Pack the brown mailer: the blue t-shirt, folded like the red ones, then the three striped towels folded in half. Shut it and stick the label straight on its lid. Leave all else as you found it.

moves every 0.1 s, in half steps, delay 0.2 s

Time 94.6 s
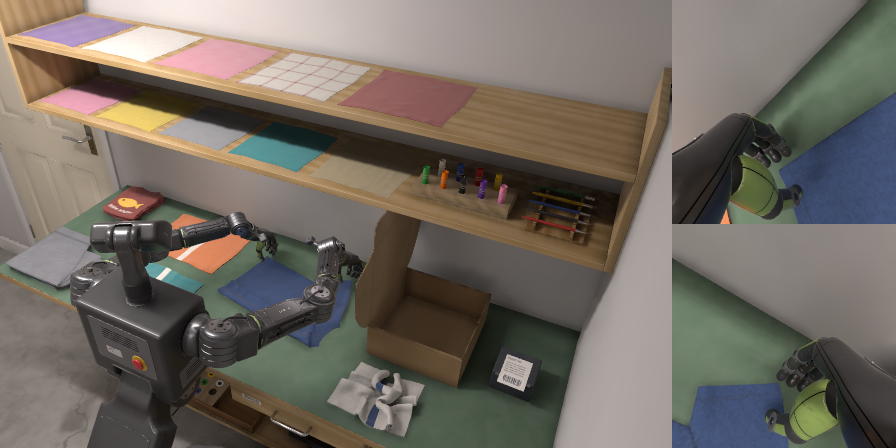C535 R510829640500600501562500579035t515522625i521572625m504573625r487573622l472575609e491774543 L435830671500600501438501422034t515477624i521428625m504427625r488427621l472425609e352781615

R497522498 L497522498i500499500
R497514498m500500499 L499516497
R497508498 L498508499
R498510499 L498508499
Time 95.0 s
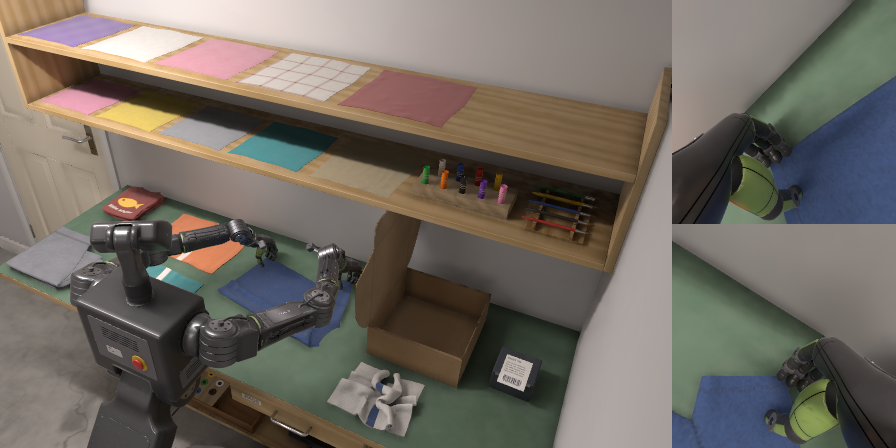C535 R510835640500600501562499579036t515521624i521572625m504572626r487573622l472575609e490776543 L435836670501600501438501422035t515478624i521427625m504428625r488427621l472425609e352783614

Lt501501500
hold
Ri501501501 Lt501502500
R497508496r500497500l500497500 Lr500503500l501503500
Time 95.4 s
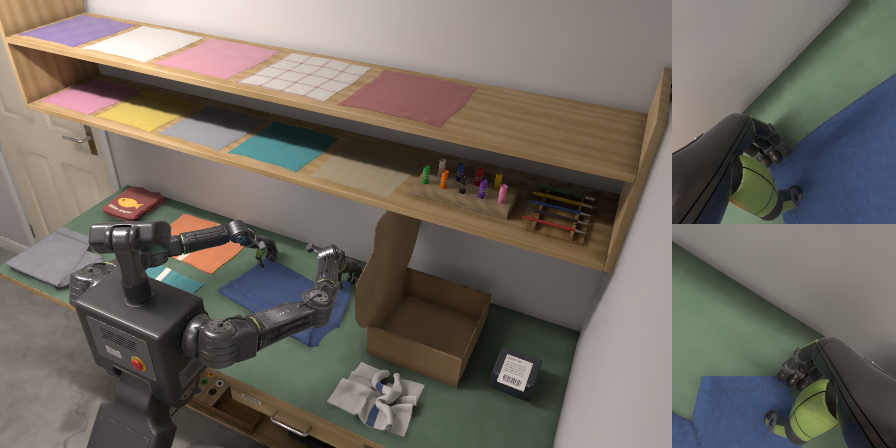C535 R511835640500600501562499579036t515521624i521572625m504572625r487573622l472575609e489777544 L435836670501600501438501422035t515478624i521427625m504428625r488427621l472425609e353783614

R496506495t501512498i500496500m500498500r500495500l500495500 L497504496t501490499i500505499m500502500r500506500l500505500
R496504495t502524494i500489498m500494499 Lt502478495i500511498m500505499
R496504495t504535487i500482495m500490497r500497500l500497500 L497502496t504467489i499517496m500509498
R495504493t503529488i500481494m501490497r500497500l500496500 L496502495t504469488i499516495m500511497r500503500l500503500
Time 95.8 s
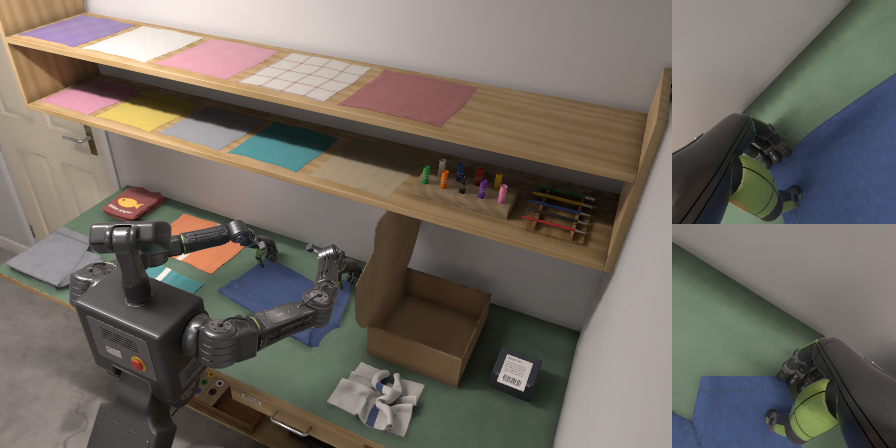C535 R510835640500600501562499578025t516530623i521570625m504570625r487569622l472571609e489777543 L435836670501600501438501422027t515472623i521432624m504429625r488432621l472430609e353783614

Rt502517493i500487496m501492498r500495500l500495500 Lt502481492i500513496m500511497r500504500l501505500
R495498493t500506499m500495500r500495500l500495500 L494500494t501491497i500510497r500505500l501505500
Rt500504499i499492498m500496500r500495500l501495500 L494498494t500495499m500505500r500505500l500505500
R496498495t500503500i499491498r500495500l501495500 L494498494t500497500i499508499m500503501r500505500l500505500
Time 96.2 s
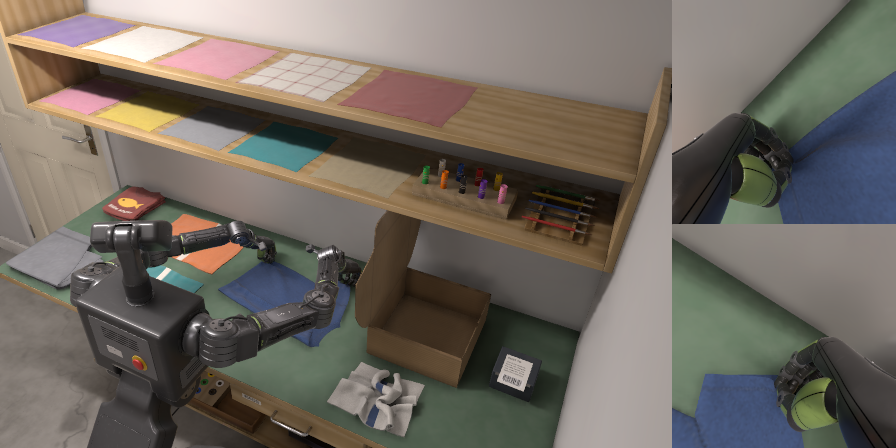C535 R510835640500600501562499579000t517552616i521559623m505560622r487564622l472566609e490777542 L435836670501600501438501422000t517448616i521442622m504440622r488436622l473434609e352784614

R496498495t500502500m500498500r500495500l500495500 Lt500499500r500505500l500505500
R497500494t501503500m500498501 Lt500500501m500502501r500505500l500504500
R497500494i500491498r500497500l500497500 L496500495500498500500i500508498r500504500l500504500
Rt501508497i499489497m500497500 Lt501498500i500509497m500502500r500503500
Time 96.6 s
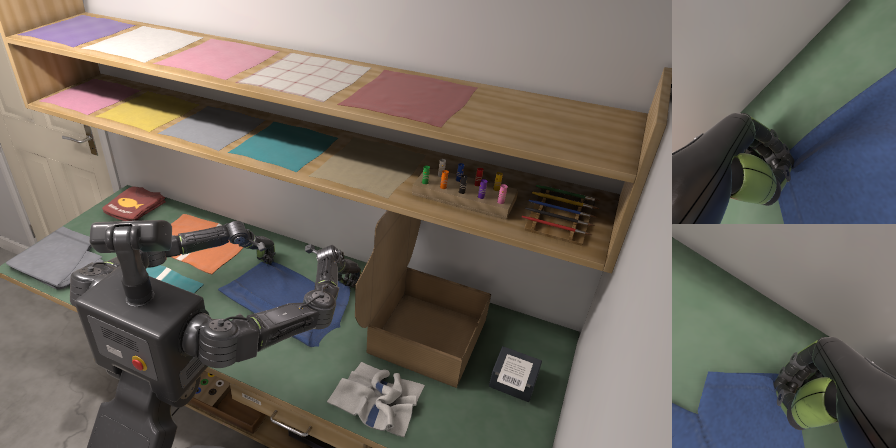C535 R510835639500600501562499579000t517551617i521559624m504557622r487558622l472560609e491777542 L434836669501600501438502422000t516449617i520442624m504443623r488442622l472440609e351784614

R496500495t501511495i499486496m500496499r500498500l500498500 L496502495500500500500t501495499i500510497m500503500r500502500l500502500
R494502494t502513493i499484494m500495498r500497500l500498500 L496502495t502492497i500512496m501504499r500502500l500502500
Rt502514492i499483493m500495498l500498500 L494502494t502487493i499515494m501505498r500502500
R497502494t503515492i499483493m500495498r500498500l500498500 Lt503485492i499517493m501506498r500502500l500502500
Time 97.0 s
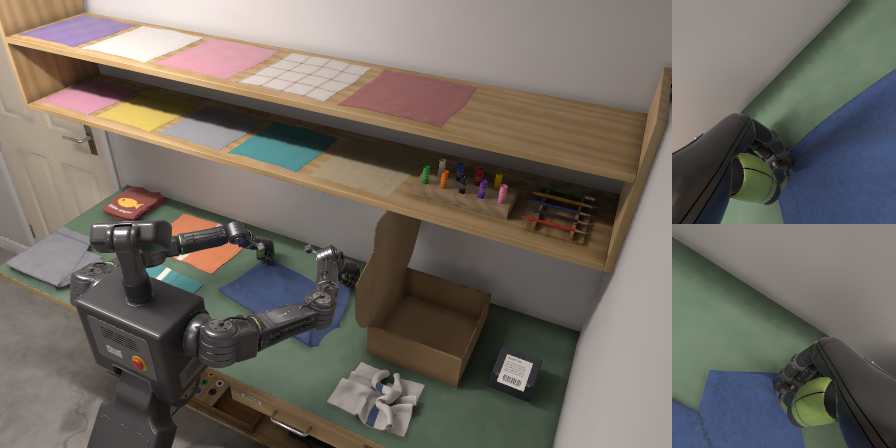C535 R509835639500600501562499579000t516552618i521558625m504555623r487556622l472558609e491777541 L434836669501600502438502421000t516448618i521442625m504445624r488445622l472443609e350784614

R497502494i499482493l500498500 L496502495t503484491i498518492
R497502494t503516492m500495499r500499500 L496502495r500501500
Rt503516491i500481492r500498500 L496502495t503484491i499519492m500506497r500502500l500502500
Ri500480492l500499500
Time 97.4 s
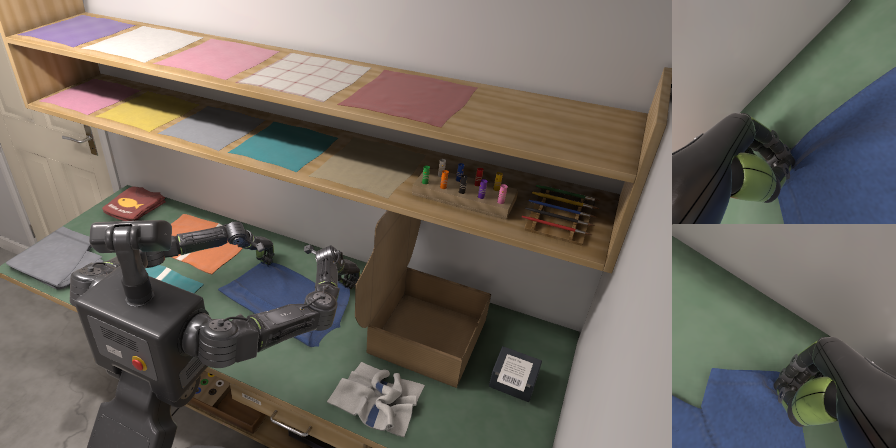C535 R509835638500600501562499579000t516553618i520559625m504553623r487554622l472555609e492777541 L434836668502600502438502421000t516447618i519442625m505447623r488447622l472445609e349784614

Rt499489506i501496500m500500502r500495500l500495500
Rm500499502r500494500l500494500 Lt503484491
Rt499491506i502494500m500498502 Lm500506498
Rt500496503i501493499m500496500
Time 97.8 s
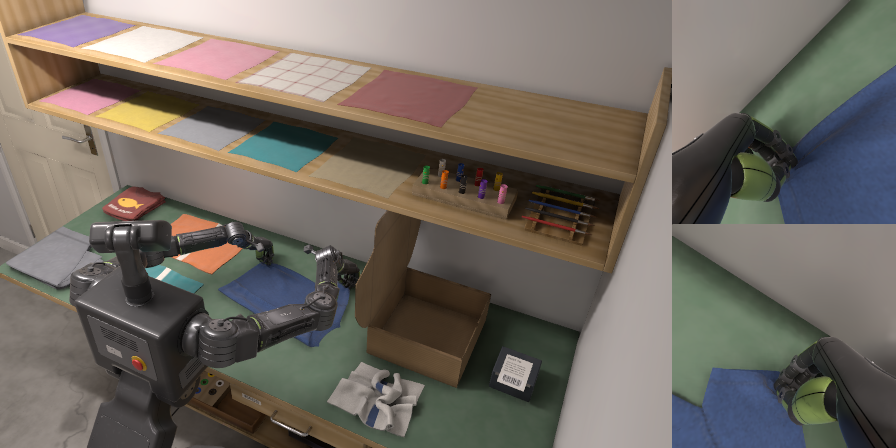C535 R509834638500600501562499579000t515549621i520558626m504552625r487549622l472551610e492777541 L433836668501600502438502421000t516446618i524444625m504448623r488449622l472447609e349784615

Rt500501501i500497499m500495500 Lr500501500
Rt500505499i500495498m501498499 Lt503484491i495518493l500501500
Rt502517492i499488495m501495497
Rt503529484i498481492m501492495 Li497519492
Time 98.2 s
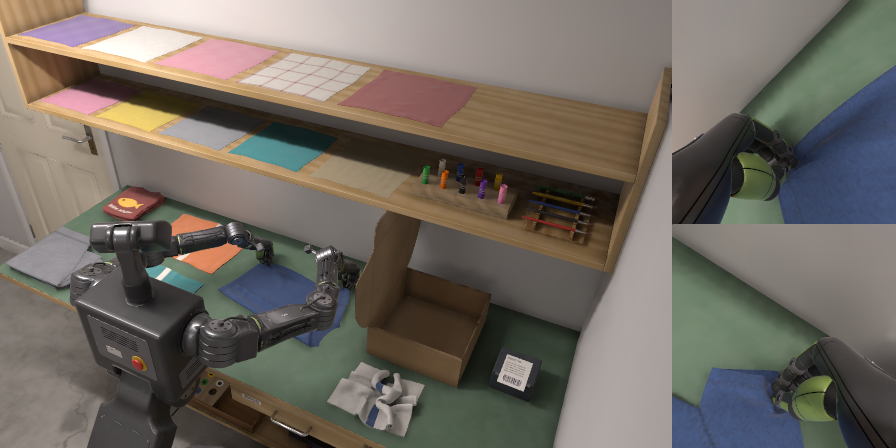C535 R509834638500600501562499578000t515545625i521556626m503549626r487547622l472549609e492777541 L433836668501600502438502421000t515446618i523444625m504449623r488449622l472447609e349784614

Rt504532481i498479491m501491495 Lt505482490i502522491m501505498r500501500l500501500
Rt505530482i499478490
R500504496498500499500 Lm501505497
R498504499 Lt504482489i500523490m500506497r500501500l501501500
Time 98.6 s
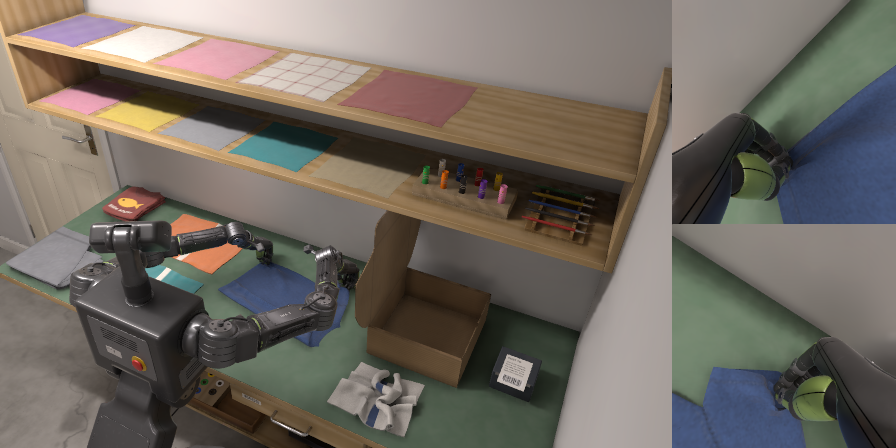C535 R509834638500600501562499578000t515549622i520555626m505548625r487547622l472549609e492777541 L433836668501600502438502421000t515446618i520442626m504450624r488450622l472448609e349784615

hold
hold
R497500498 L499502497
R495494497 L497498496
R494484494 L497490496
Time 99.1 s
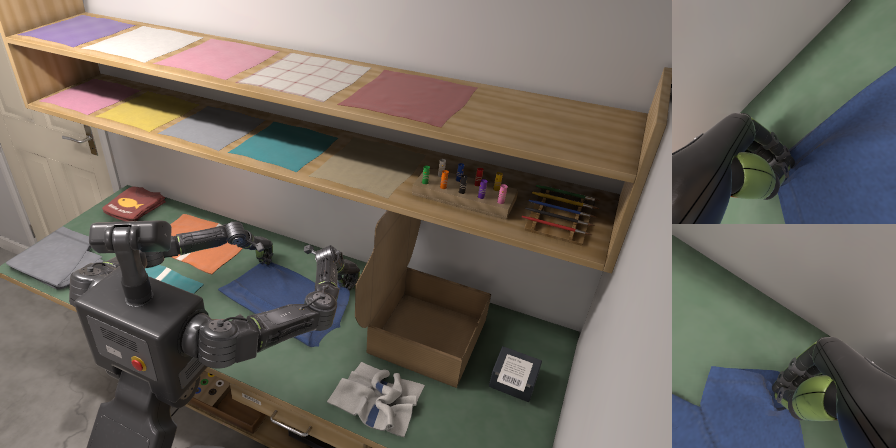C535 R509834638501600501562499579000t515549622i520555626m505548625r487547622l472549609e492777541 L433836668501600502438502421000t515446618i520442626m503450623r488451622l473449609e349784615

R494472494 L497482496
R495464493 L496476495
R495464493 L496476495
R494474494 L497482496
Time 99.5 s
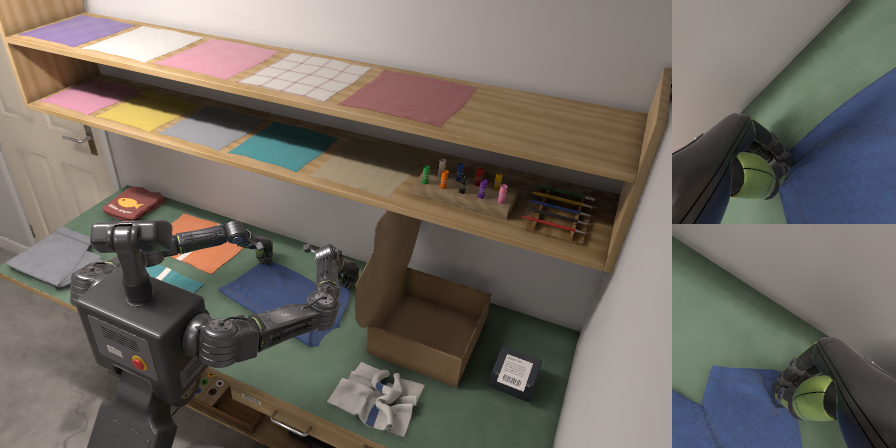C535 R508831637500600500562500579000t515549622i520555626m505548625r487547622l472549609e493775539 L433834668501600501438502421000t515446618i520442626m503450623r488451622l473449609e348783615

R495484497e501488503 L499490497
Rt504527485i499479491m500493496r500504500l500504500 L498496499
R499494497
Rt503520489i499483493m499495497 Lr500498500l500498500
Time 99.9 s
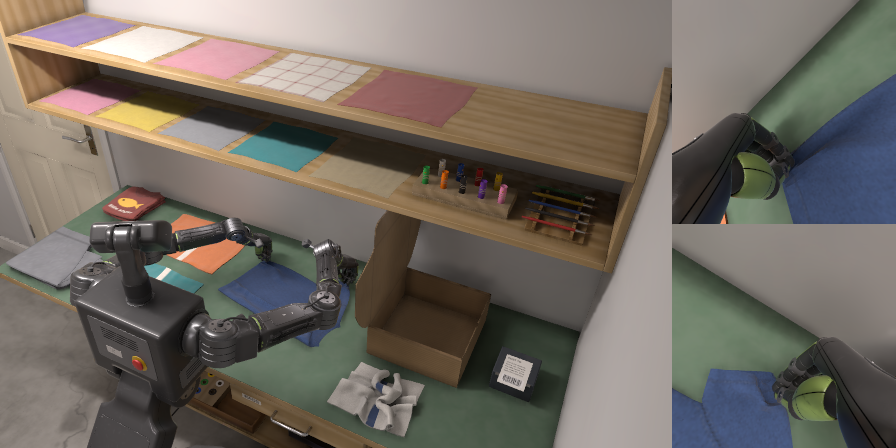C535 R507827636500600500562499579000t515549622i520555626m505548625r487547622l472549609e494773539 L433831668501600501438502421000t515446618i520442626m503450623r488451622l473449609e348782615

Rt501509495i499489496m498498499 Lt504485491i500521492m501504498
Rt500502498i499494498m498500500 Lt503493496i501516495m501502499
Rt499496500i500497499m499502501 Lt501500499i500511497m501500500
R498498499m500502501 Lt499508502i498504499m500498501
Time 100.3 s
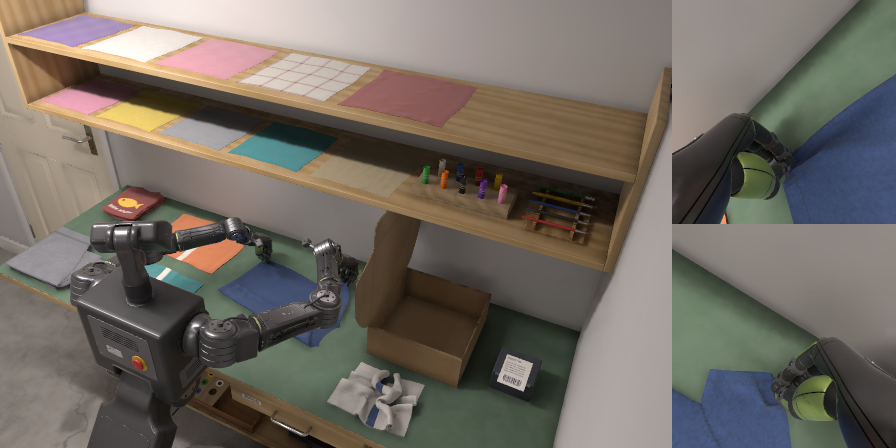C535 R507827636500600500562500579000t515549622i522555626m503548624r487551622l472553609e495773539 L433831668501600501438502421000t515446618i523444626m504450623r488449622l473447609e348782615

Lt499511503i498502500
Rt499494501i500502501m499506502r500505500l500504501 Lt498514504i500498501m500493502r500495501l499496501
Rt499482502i501513501m498518503r500511500l499514501 Lt498524504i500487501m500488501r499485501l498487501
R496500500t499472501i500521500m499521501r500522500l499521500 Lt499529502i501478501m500477502r500475501l499478501
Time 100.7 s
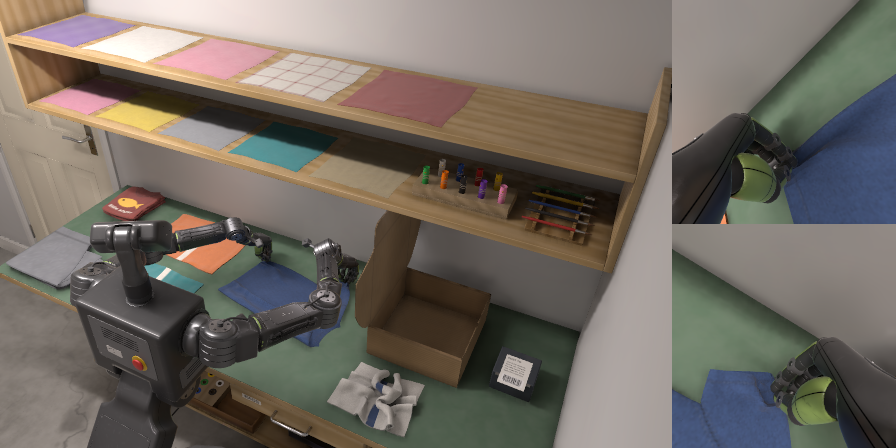C535 R507827636500600500562500579000t515546622i522554626m503548625r487551622l472553609e494773539 L433831668501600501438502421000t515452620i523444627m504450624r488449622l473447609e348782615

R496504500501500498500t500475500i499519500m500520500r500518500l500517500 Lt500523501i499481500m500484500r500480500l501479499
R497504501t500485500i499513499m502513499r501511500 L499498497i499488499m500486500r501489499
R497504501503500499500i499505499m502508499r500508500l501507499 L500498496501500498500i499497498r500496499l501494499
R495504502t501499500l501505499 Lt500501501i499499499m500496500r500498499
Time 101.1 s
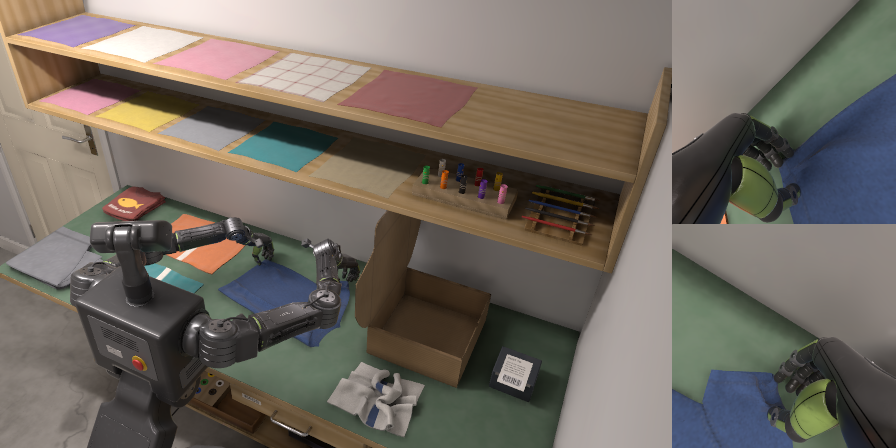C535 R507828637501600501562499579039t514519624i522574627m502571626r487571622l471573610e494773539 L433831668501600501438502421040t514481623i523424627m504429626r487426623l472425610e348782615

R495504502 L497500498i499500499
R496504503501500498500 L497500498t501499501
R496504503t500501501i499499500 L499500497503500499500i500501499
R495504502501500498500 Lt501499500
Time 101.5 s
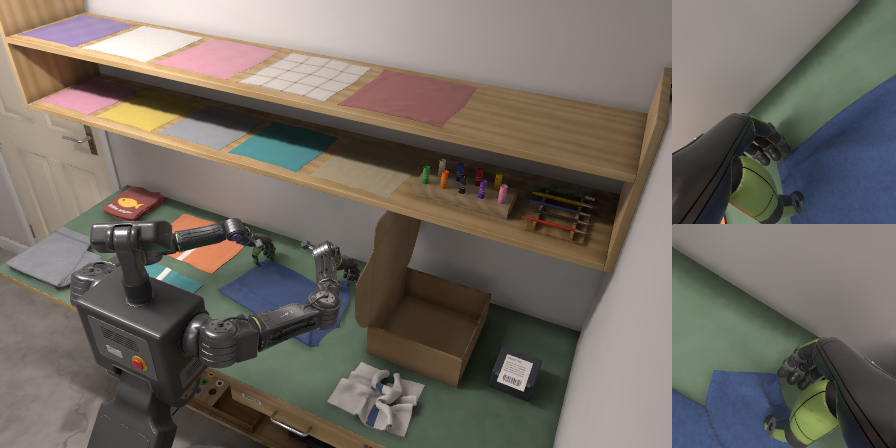C535 R507829637501600502562498579045t515517624i522577626m504577625r487577622l472579609e494774539 L433832667502600502438502421046t514484624i521423626m504424625r487423622l472421609e347783615

R495504502
R496502500503500499500 L497498496
hold
R499498497
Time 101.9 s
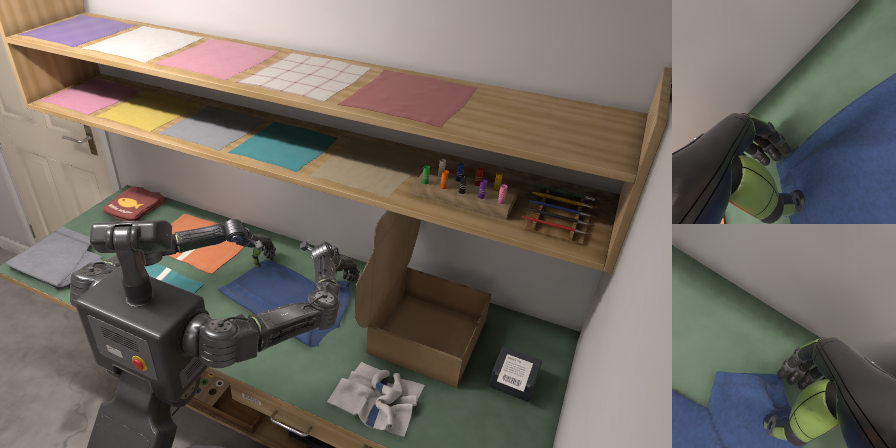C535 R506830638502600502562497579044t515517625i521576626m504577625r487577622l472579609e493775540 L433832667502600503438503421044t515483624i521424625m504424625r487423622l472421609e347783615

R498498499
hold
hold
R499500497 L499500497e504496500
R497502496 L499502497e504496500
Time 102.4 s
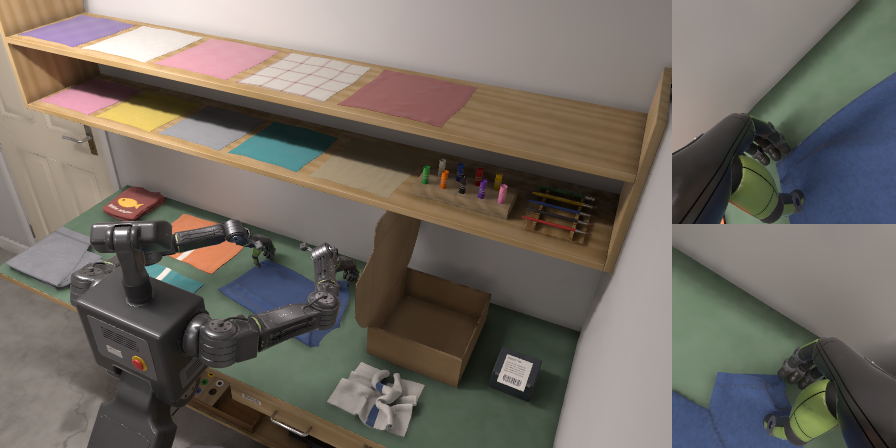C535 R506831638502600503562496579044t515517625i521576626m504577625r487577622l472579609e493775540 L433832667502600503438503421044t515483624i521424625m504424625r487423622l472421609e347783615

R497508496 L498506499e505500498
R499512497498500499500 L497512498
R499514497 L497514496
R498512499499500502500 L499514497497500501500
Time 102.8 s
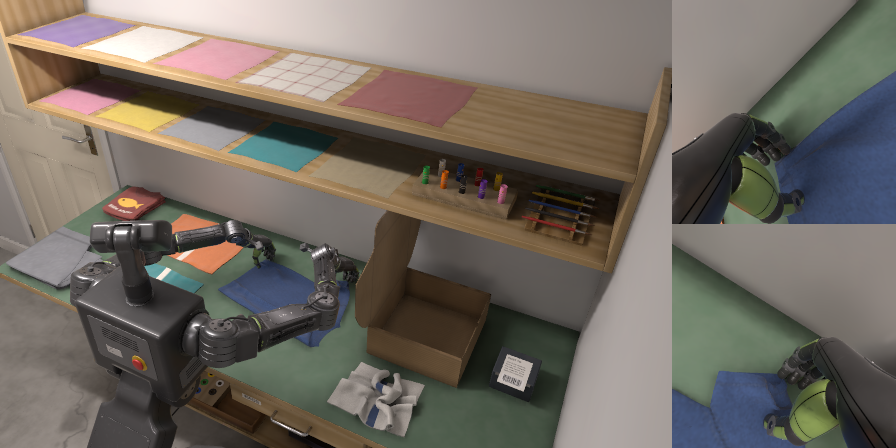C535 R506832638502600503562496578044t515517625i521576626m504577625r487577622l472579609e493776540 L433833667502600503438503421044t515483624i521424625m504424625r487423622l472421609e347783615

R499508497 L498510499
R499504497 L498506499500500500500
R497504496
hold
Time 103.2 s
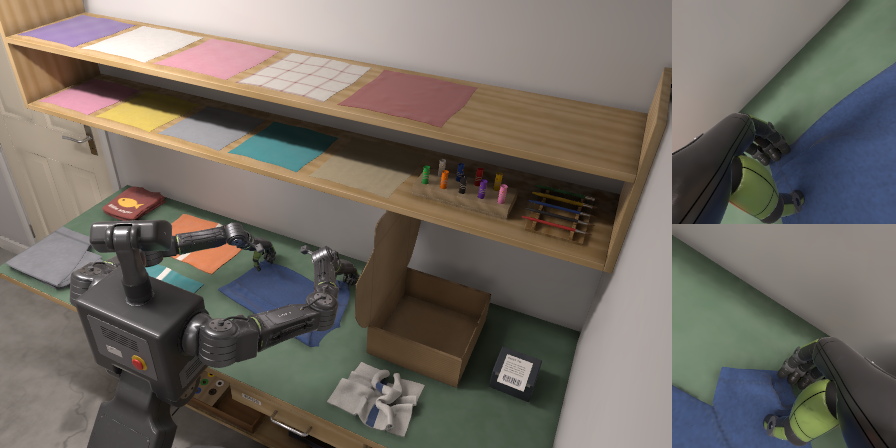C535 R506834638501600502562497579044t515517625i521576626m504577625r487577622l472579609e492777540 L433836667502600502438502421044t515483624i521424625m504424625r487423622l472421609e348784615

Rt501501500i500499500r500495500l500496500 Lr500504500l500503500
Rt501508498i500495499m500498499r500493500l500494500 Lt501490499i499505500m500503500r500506500l500506500
Rt501515497i500492498m500496499 L497504496t502479496i499510499m500506499
Rt502519496i500491498m500495499 Lt502471493i499514497m500508498
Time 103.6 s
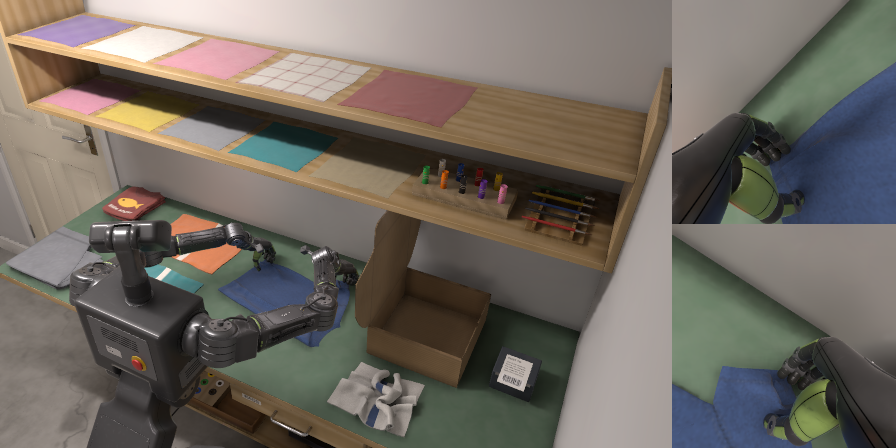C535 R506835638501600502562498579042t515518624i521575626m504577625r487573622l472575609e492777540 L433836667501600502438502421043t515483624i521425625m504424625r487426622l472424609e348784615

Rt501514497l500498500 L498502499t502479495i500511498m500507499r500504500l500504500
Rt500505499i500497500m500497500r500498500l500497500 Lt500494499i500506499m500506499r500506500l500506500
Rt500498502i500500501r500497500l500496500 Lt499506503i500501501m500504500r500506500l500506500
Rt499494502i500501501r500496500 Lt499509504i500499501r500506500l500506500
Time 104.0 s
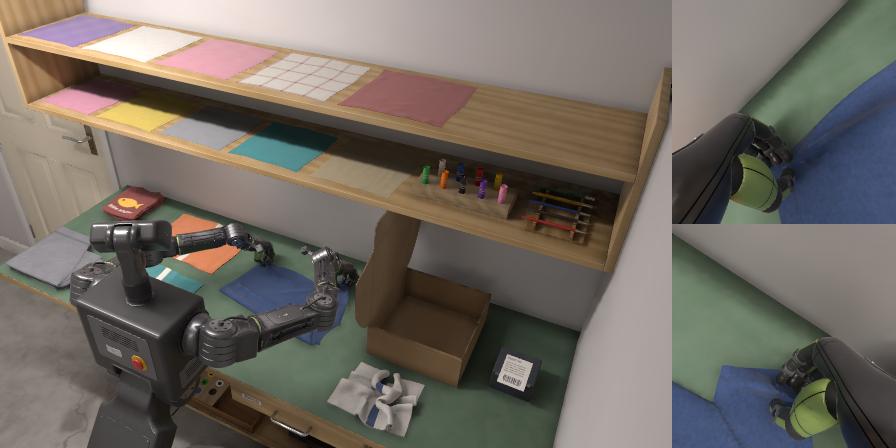C535 R506835638501600502562497579020t516535621i521566624m504573624r487570622l472572609e492777540 L433836667502600502438503421008t517457619i521437623m504432624r487432622l472430609e348784615

Rl500498500 Lt499507503m500502501
Rt500494501i500502500r500500499l501500500 Lt499507502i500497501m500500501r500500501l501500500
Rt500492502i500504501m500500501r500504500l500503500 Lt499510502i500494501m500496501r500494500l500494500
Rt500491502i500504501r500506500l500505500 Lt499513502i501492501m500494501r500491500l500491500
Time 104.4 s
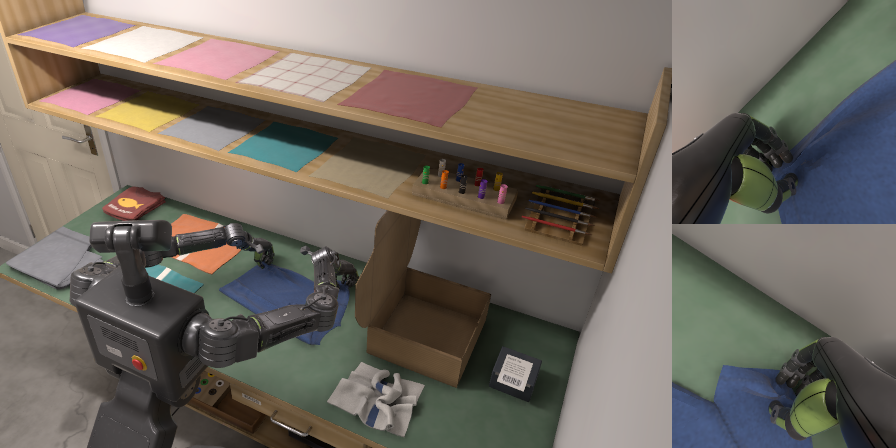C535 R506835638501600502562497579023t515531623i521567625m504572625r487566622l472569609e492777540 L433836667502600502438503421015t516465622i520436624m504434625r487437622l472435609e348784615

Rt499491502i500503501l500505500 Lt500512502i501493501l500492500
Rt499491501 Lt500512502i501494501m500495501
Rt499491501 Lt500511501i500498500
Rt499491501 Lt500510501m500497500
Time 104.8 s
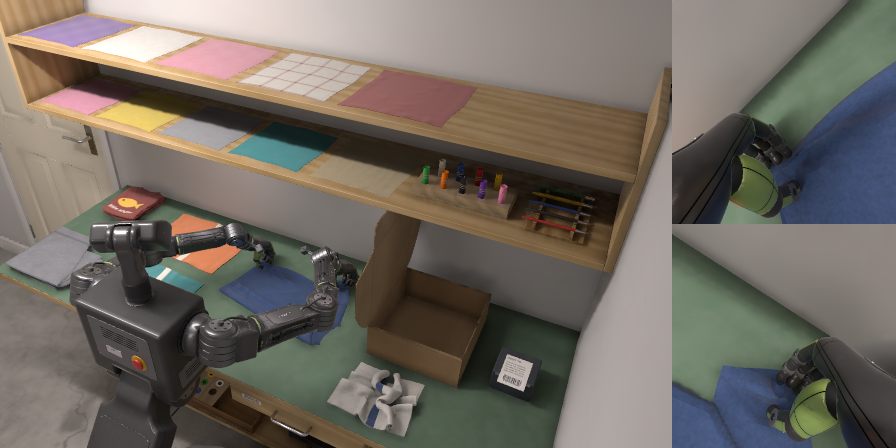C535 R506835638501600502562497579030t515526624i521571626m504572625r487572622l472574609e492777540 L433836667502600502438503421030t515473624i521428626m504429625r487428622l473426609e348784615

Rt500497501i500499500r500496500l500496500 Lt500507501i500503500m500501500r500502500l500502500
Rt500504499i500496499m500498499r500493500l500493500 Lt500497500r500505500l500506500
Rt501512498i500493499m500497499 L497504496t501486498i500507499m500504499r500505500
R496504495t502523493i500488497m500494498 Lt502475493i499512497m500507498
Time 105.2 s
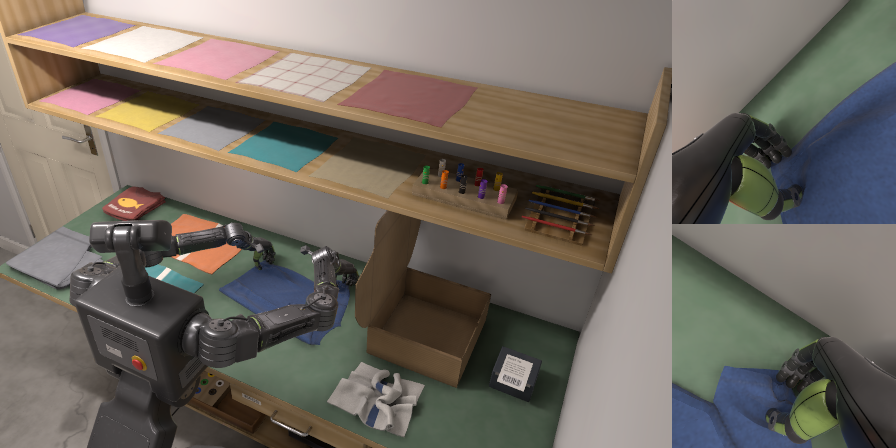C535 R506835638501600502562497579032t515524624i521570625m504572625r487569622l472571609e492777540 L433836667502600502438503421033t515477624i521429626m504428625r487430622l473428609e348784615

R497502496501500498500t504533488i500484495m500491498 L497504498t504464486i499517495m500510497r500502500l500502500
Rt503528488i500485495m500490497r500498500l500498500 L498502499501500498500t503471487i499515495m500510497r500503500l500503500
Rt502517492i500489496m500491498r500497500l500496500 Lt502484492i500511496m500508498r500504500l500504500
Rt502515493i499487496m500494499r500495500l500495500 L497498496t502488495i500513496m500506499r500504500l500504500
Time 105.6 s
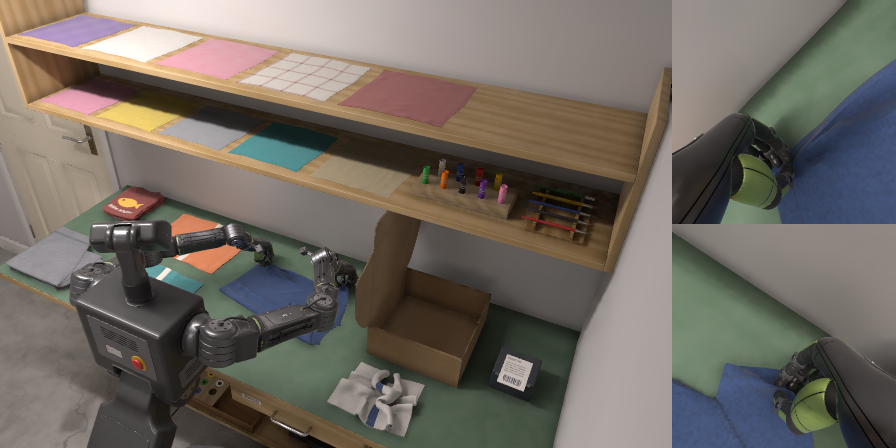C535 R506835638502600502562497579000t517546618i521560623m504563623r487565622l472567609e492777540 L433836667502600502438503421000t517451617i521439623m504437623r487434622l472432609e347784615

Rm500496500l500496500 Lt502489495m501506499r500504500l500504500
R499498497501500498500t502514493i499485495m500496499r500496500l500496500 Lt502488494i499515495m501506498r500503500l500503500
Rt502516493i499484495m501495499r500496500l500497500 L497500498503500499500t502487494i499516495m500508498r500504500l500503500
R497500496t502517492i499483494m501495499l500497500 Lt502486493i499516494
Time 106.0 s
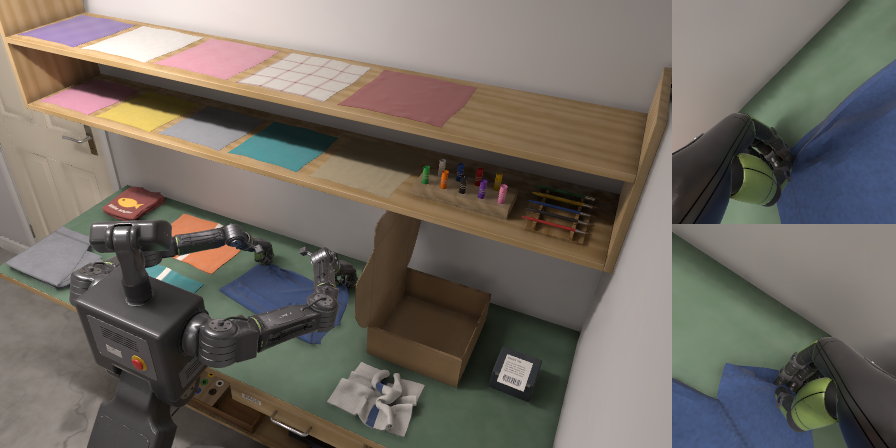C535 R506835638502600503562496579000t516548618i521560624m504559623r487560622l472562609e493777539 L433836667502600502438503421000t517449617i521439624m504438624r487439622l472437609e347784615

Rm500495499r500497500l500498500 Li499516494l500502500
R497500496501500498500t503519490i499481493m500493498r500497500l500497500 L497500496t502484492i498517494m501509497r500503500l500503500
hold
Rm501493497l500498500 L497498498501500498500m501506498l500503500
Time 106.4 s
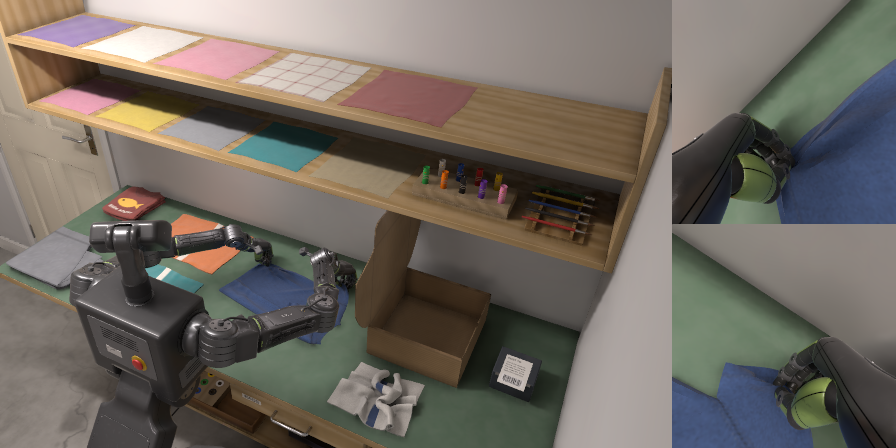C535 R506835637503600503562495579000t517549619i522559625m504558624r487556622l472558609e493777539 L433836666502600504438504421000t516446617i521444623m504443623r487442622l472440609e347785615

R497500498502500501500t502520489i496481492m500493497r500498500l500498500 Lt503485492i499516494m500507498r500502500
Ri496481492m500493497 Lr500502500l500502500
Ri497480492 Lt503484491r500502500
Rm501492497l501499500 Li500518492m501507497r500502500l500502500
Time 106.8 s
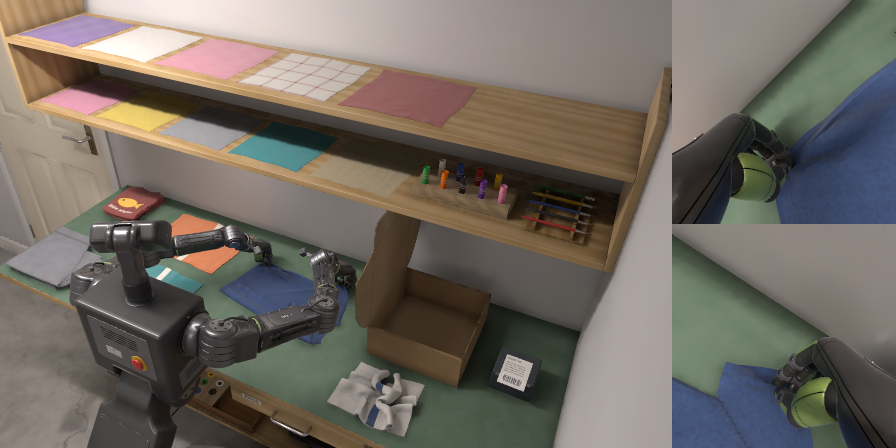C535 R506835637503600505562495578000t515549619i521559625m503557624r487554622l472556609e493777538 L433836666503600504438505422000t516446618i520442625m503444624r487445622l472443609e346785615

Rt503520489r500499500
Rt503521488i497480491l500499500 L498500499m501507497
Ri497480491l500499500 Lr500501500
Lt504486492l500501500
